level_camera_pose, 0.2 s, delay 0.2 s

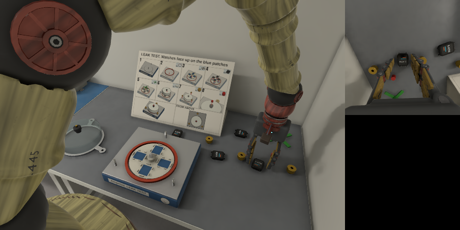R 288 577 481, -1 100 0, -85 0 52, 54. Base. Camera 1393, -2 61 79, 100 3 0
R572644370499600500415500552054 B500500500

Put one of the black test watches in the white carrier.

R572647370500600500415500552054
